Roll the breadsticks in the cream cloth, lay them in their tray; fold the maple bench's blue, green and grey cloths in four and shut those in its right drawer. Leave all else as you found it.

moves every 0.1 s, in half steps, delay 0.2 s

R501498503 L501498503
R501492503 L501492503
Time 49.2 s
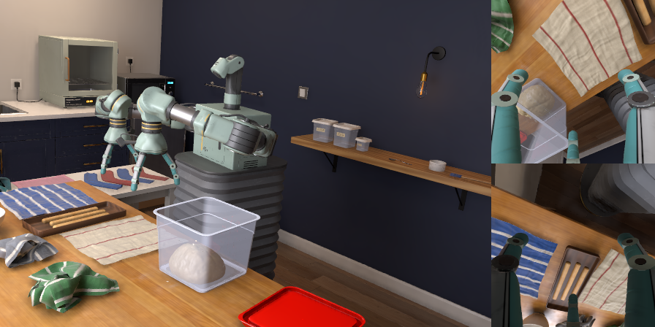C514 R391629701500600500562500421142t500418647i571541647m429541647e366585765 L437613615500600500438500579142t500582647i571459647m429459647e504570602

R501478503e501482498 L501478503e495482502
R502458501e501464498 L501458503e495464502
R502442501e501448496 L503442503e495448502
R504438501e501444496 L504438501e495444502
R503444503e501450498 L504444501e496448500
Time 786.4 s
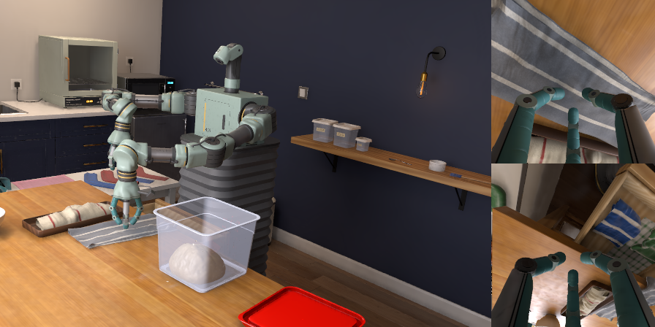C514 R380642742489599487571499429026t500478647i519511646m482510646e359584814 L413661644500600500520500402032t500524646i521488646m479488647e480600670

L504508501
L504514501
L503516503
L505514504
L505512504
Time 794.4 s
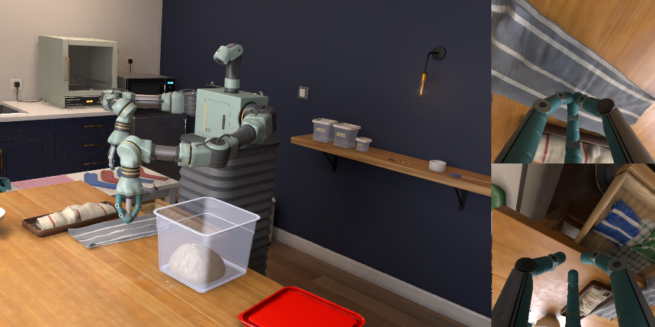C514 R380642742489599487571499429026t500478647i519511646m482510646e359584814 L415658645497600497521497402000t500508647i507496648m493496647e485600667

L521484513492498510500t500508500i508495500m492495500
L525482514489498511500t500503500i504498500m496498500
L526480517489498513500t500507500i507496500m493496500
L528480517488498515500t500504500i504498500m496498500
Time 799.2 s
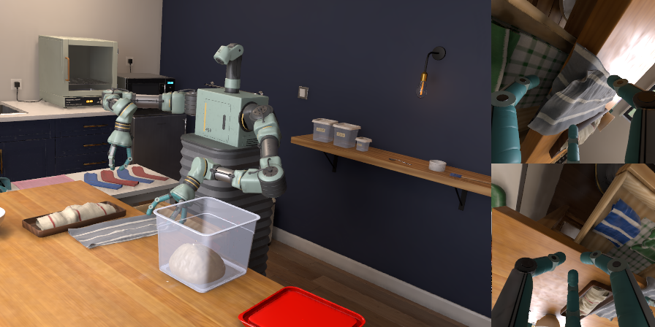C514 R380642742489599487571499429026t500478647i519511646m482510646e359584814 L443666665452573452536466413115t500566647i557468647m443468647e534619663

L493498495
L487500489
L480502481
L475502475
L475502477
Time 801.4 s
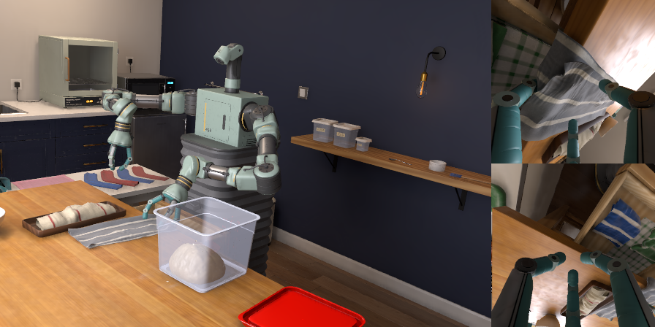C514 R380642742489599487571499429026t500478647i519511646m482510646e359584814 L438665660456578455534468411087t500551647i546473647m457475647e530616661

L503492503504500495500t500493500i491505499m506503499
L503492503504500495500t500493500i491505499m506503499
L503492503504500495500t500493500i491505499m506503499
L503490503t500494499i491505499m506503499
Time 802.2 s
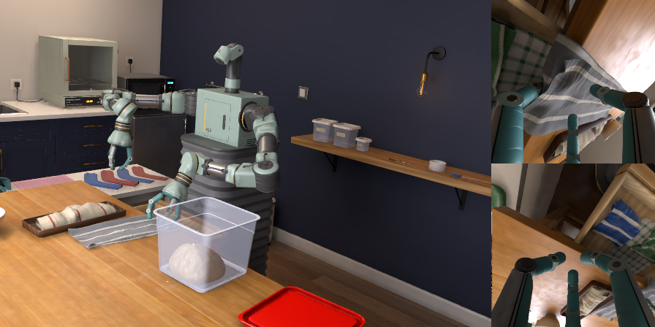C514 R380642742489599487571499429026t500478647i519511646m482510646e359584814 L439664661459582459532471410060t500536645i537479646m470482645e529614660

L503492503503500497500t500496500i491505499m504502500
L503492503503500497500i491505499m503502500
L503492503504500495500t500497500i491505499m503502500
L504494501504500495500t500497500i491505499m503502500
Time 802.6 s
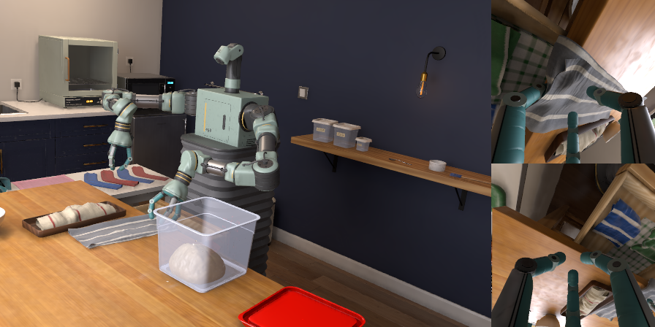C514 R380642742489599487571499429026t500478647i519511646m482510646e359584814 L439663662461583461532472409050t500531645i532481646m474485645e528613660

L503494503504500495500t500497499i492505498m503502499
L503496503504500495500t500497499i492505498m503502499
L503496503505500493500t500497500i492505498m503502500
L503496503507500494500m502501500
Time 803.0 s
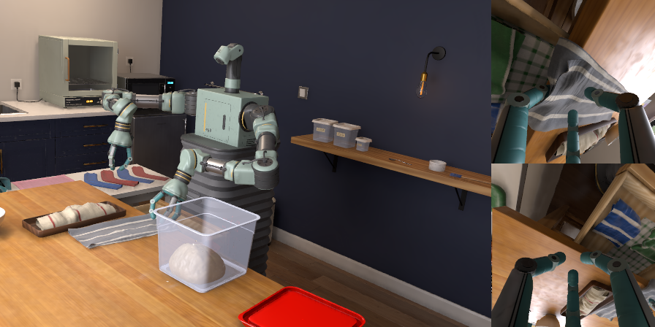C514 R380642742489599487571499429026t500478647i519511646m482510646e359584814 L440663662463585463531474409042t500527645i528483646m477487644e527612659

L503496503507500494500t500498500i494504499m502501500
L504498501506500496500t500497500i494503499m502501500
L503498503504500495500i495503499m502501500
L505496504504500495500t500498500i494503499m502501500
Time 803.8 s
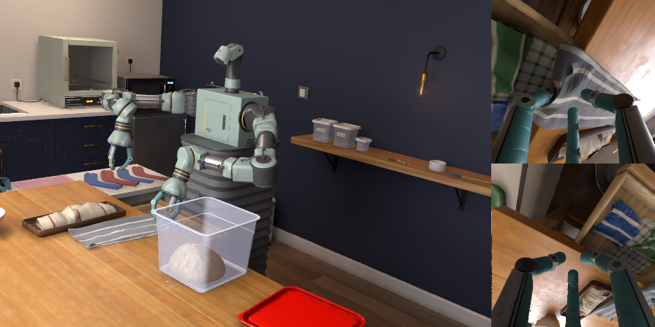C514 R380642742489599487571499429026t500478647i519511646m482510646e359584814 L441663663469590469530478407027t500522645i519489645m482490644e526609659

Lt500499502i500500502m500500502
L504498506504500495500t500499502i497502502m500500502
Lt500499502i499500502m501500502
L504498506503500497500t500496501i497502501m503501501
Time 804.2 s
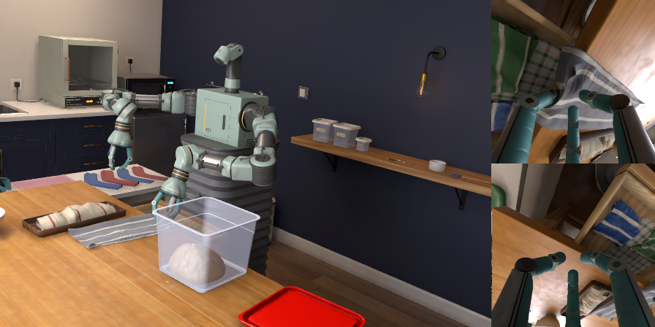C514 R380642742489599487571499429026t500478647i519511646m482510646e359584814 L441663663472591471529480406023t500519646i517490646m483491646e525608658

L505498504503500497500t500495500i496502500m504502500
L505498504503500497500t500494500i496503500m504503500
L505498504504500495500t500494500i495503500m504503500
Lt500494500i496503500m504502500
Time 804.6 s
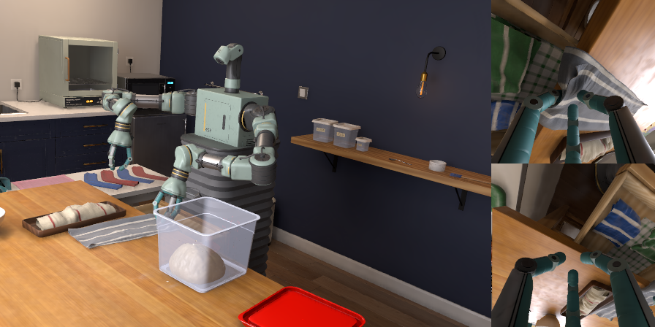C514 R380642742489599487571499429026t500478647i519511646m482510646e359584814 L442663664473593473529481406013t500514647i513492647m487492647e525608658

L505498504504500495500t500494500i495503500m505502500
L505498504t500494500i495503500m505502500
Lt500494499i495503499m505503499
Lt500492499i493504499m506503500
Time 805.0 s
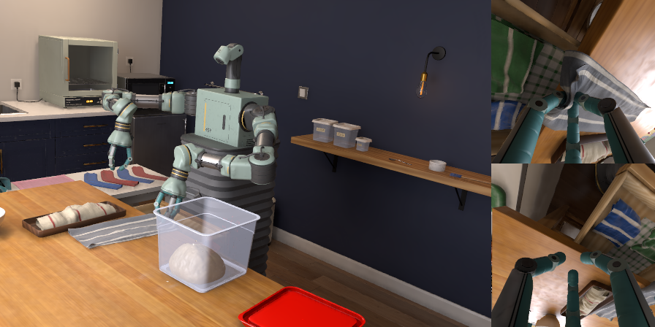C514 R380642742489599487571499429026t500478647i519511646m482510646e359584814 L442663664476594475528482406004t500508648i509494648m491495647e524607658

L501496503t500496498i497502498m506504499
Lm507504499
Lt500492496i491506495m508504495
Lt500487494i484510491m513508491
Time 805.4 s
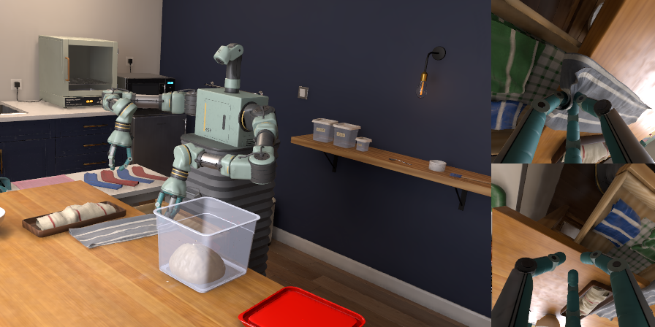C514 R380642742489599487571499429026t500478647i519511646m482510646e359584814 L443663665476594475528483406002t500507648i510494649m493496649e524607658

Lt500482491i478513487m518511486
Lt500482490i478514485m520512486
hold
hold
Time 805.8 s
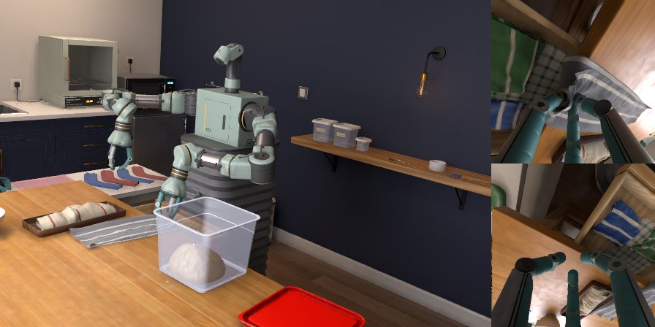C514 R380642742489599487571499429026t500478647i519511646m482510646e359584814 L442663665476594475528483406000t500505648i509493649m493497648e524607658

hold
L502494501
L500492500501500498500
L498486499
L498482499503500499500
L496480499
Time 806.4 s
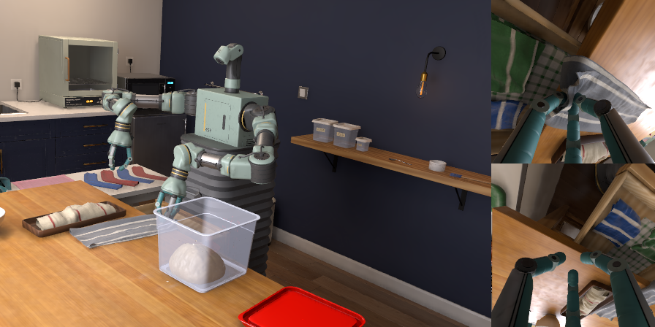C514 R380642742489599487571499429026t500478647i519511646m482510646e359584814 L442662664476594476528483406000t500505648i509493649m493497648e524606658

L495476496503500499500
L494472493
L490466492501500498500
L487460489501500498500
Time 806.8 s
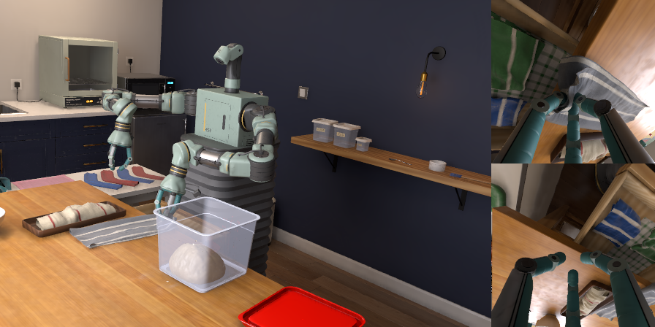C514 R380642742489599487571499429026t500478647i519511646m482510646e359584814 L442660664477594477528484405000t500505648i509493649m493497648e523604657

L482454486501500498500
L476450484
L473450481501500498500
L467450476
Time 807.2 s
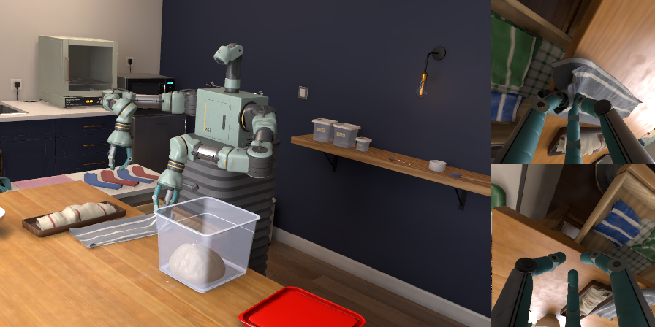C514 R380642742489599487571499429026t500478647i519511646m482510646e359584814 L439654662478595477528484405000t500505648i509493649m493497648e520600656

L462452472
L454454469500502500500
L449456465
L453460466
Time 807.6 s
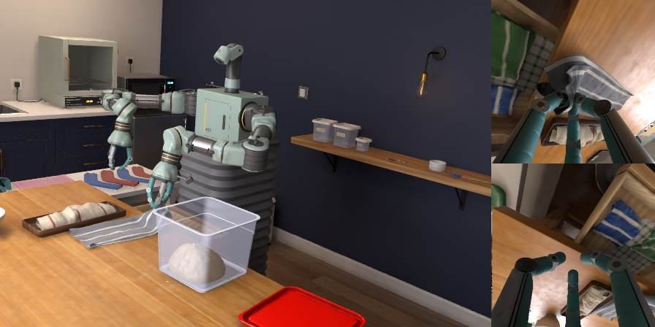C514 R380642742489599487571499429026t500478647i519511646m482510646e359584814 L434646657478595478528484405000t500505648i509493649m493497648e514595656

L460466471500502500500
L475478482
hold
hold
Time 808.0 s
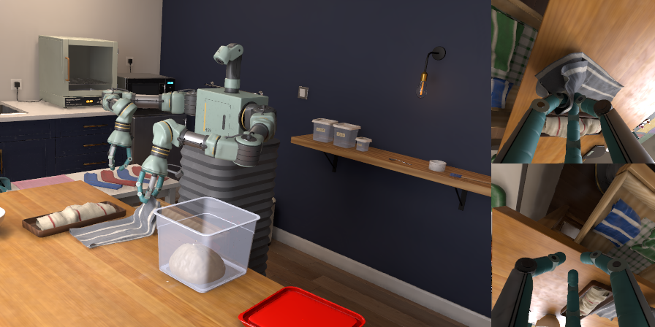C514 R380642742489599487571499429026t500478647i519511646m482510646e359584814 L426641652478595478527484405000t500505648i509493649m493497648e508592657

hold
hold
L491498494
L479498487497500501500
L467498476497502501500
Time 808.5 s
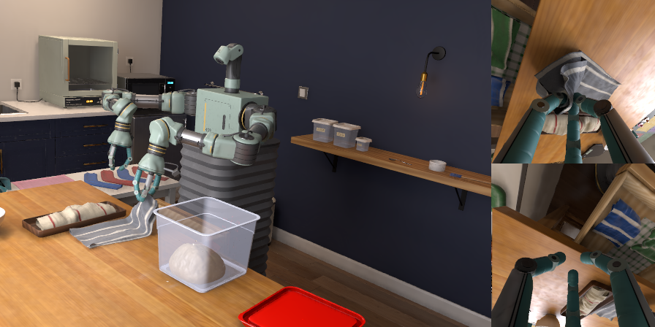C514 R380642742489599487571499429026t500478647i519511646m482510646e359584814 L425640651478595478526484405000t500505648i509493649m493497648e508592657

L457498468
L448498462497502501500
L445498461497502503500
L445500461
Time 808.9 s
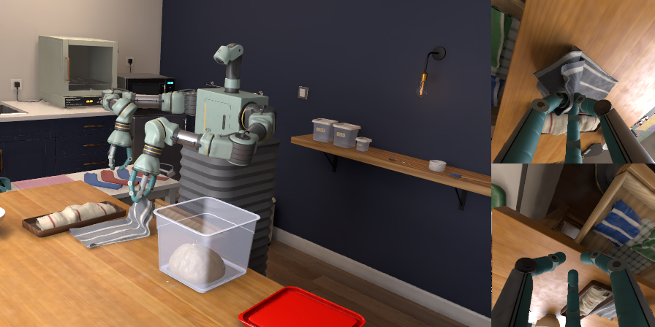C514 R380642742489599487571499429026t500478647i519511646m482510646e359584814 L419640647478595478526483405000t500505648i509493649m493497648e502593659

L448500462496502505500
L452502464496500505500
L457506468494500504500
L461512469494500504500
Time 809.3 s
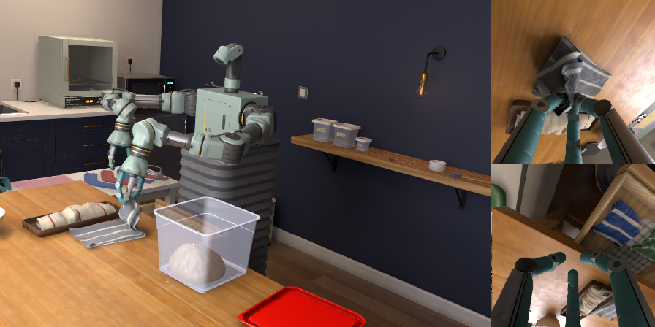C514 R380642742489599487571499429026t500478647i519511646m482510646e359584814 L410640640476594476525482405000t500505648i509493649m493497648e493594662

L462518472494500504500
L464524473496500505500
L465528475495500507500
L469528475493500506500
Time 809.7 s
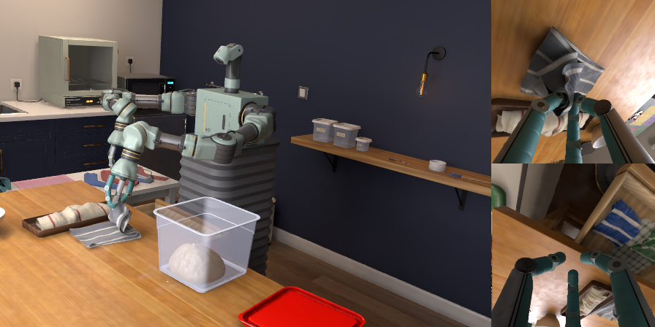C514 R380642742489599487571499429026t500478647i519511646m482510646e359584814 L403643634475593474525480405000t500505648i509493649m493497648e487595665

L472528478493500506500
L473526481493500506500
L477526482495500507500
L478526485495500507500
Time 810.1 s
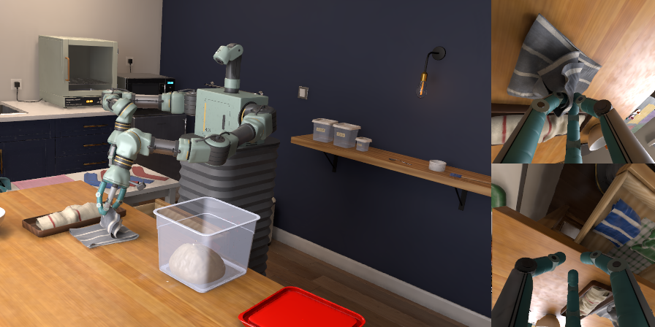C514 R380642742489599487571499429026t500478647i519511646m482510646e359584814 L398648630472592471526479406000t500505648i509493649m493497648e482598668

L480526486495500507500
L484526487493500506500
L485524488
L489520489494500504500
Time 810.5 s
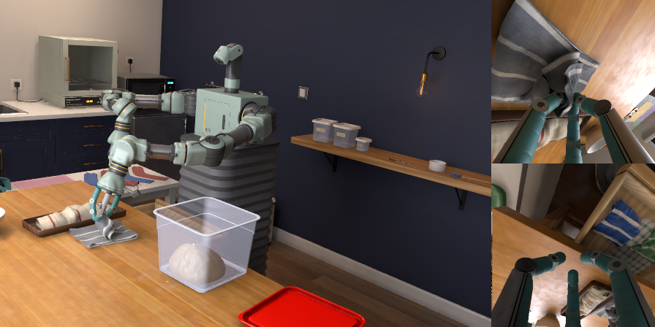C514 R380642742489599487571499429026t500478647i519511646m482510646e359584814 L394653627469590469526477406000t500505648i509493649m493497648e478600671

L492514493
L497508497
hold
L504500501499500502500
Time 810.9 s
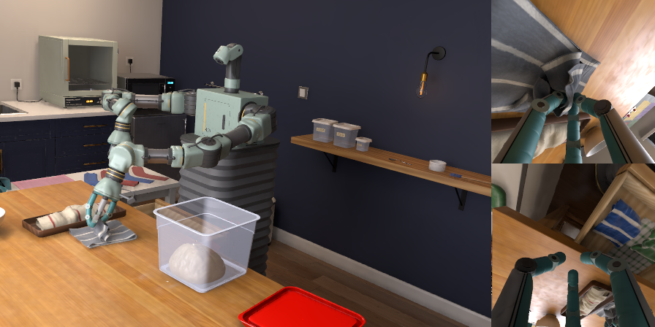C514 R380642742489599487571499429026t500478647i519511646m482510646e359584814 L391656625467588467527475407000t500505648i509493649m493497648e476601673

hold
hold
hold
L502494501t500485491i480513487m517509488
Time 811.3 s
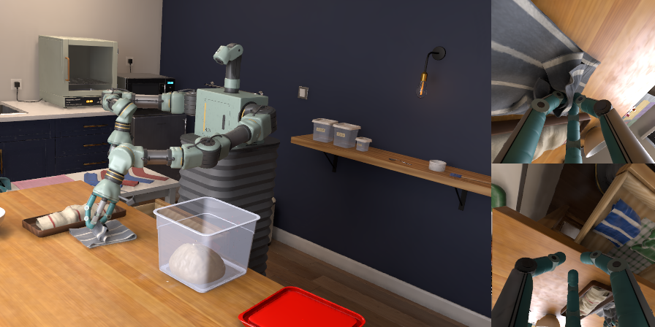C514 R380642742489599487571499429026t500478647i519511646m482510646e359584814 L391657625467588466527475407000t500505648i509493649m493497648e476602673

L500494500t500492495i487509492m511506493
L498492499t500504498i499502497m499499498
L498492499t500503499i498502498m500499499
L499492497t500510499i505498498m492494500
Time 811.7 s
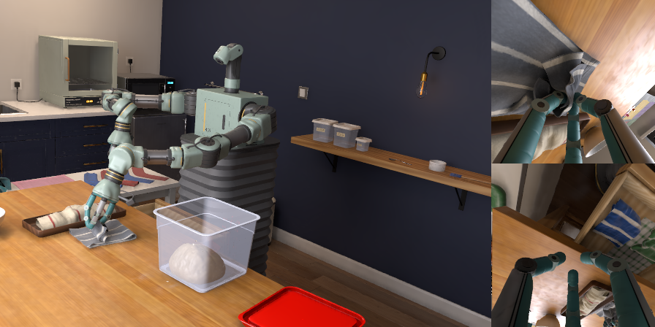C514 R380642742489599487571499429026t500478647i519511646m482510646e359584814 L390656624467588466527475407001t500507648i509494648m493498647e475601673

L499492497t500506499i502500498m496496499
L499492497t500509499i507496499m492494500
L499492497t500503500i503498500m496498500
L499492497t500505501i506496501m494497501
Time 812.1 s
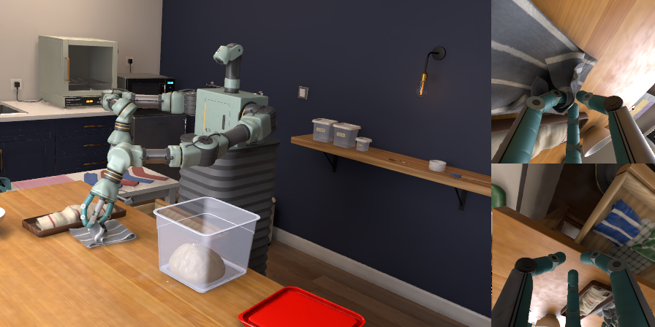C514 R380642742489599487571499429026t500478647i519511646m482510646e359584814 L389656623467588466527475407014t500516646i513493646m487493646e473600675

L499492497t500504500m496498500
L499492497t500505500i505497500m495497500
L499492497m497498500
L499494497t500505500i504498500m496498500
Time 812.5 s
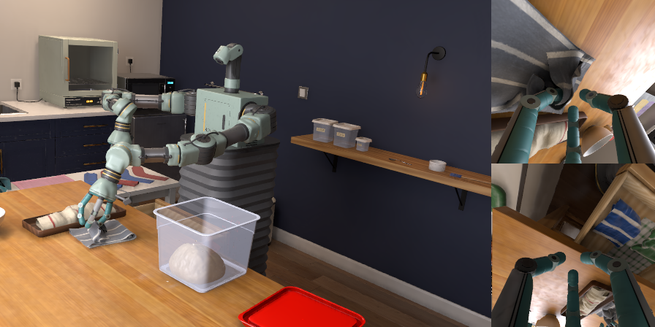C514 R380642742489599487571499429026t500478647i519511646m482510646e359584814 L388655622467588466527475407026t500521646i518489647m482489647e471599676

L501494498i504498500m497498500
L499492497497500503500t500503500i503498500m497498500
L500488496493500508500t500503500i503498500m497498500
L498486495489500511500m498499500
